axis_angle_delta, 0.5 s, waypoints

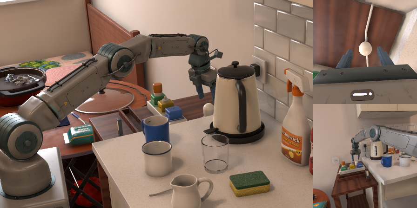R 743 323 53, 19 9 -98, 43 -90 0, 64. Camera 166 -1399 814, 20 90 -39, 97 -24 -7

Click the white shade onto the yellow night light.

position: 0.0 0.0 -4.9; rotation: -0.03 -0.12 -0.99 0.2
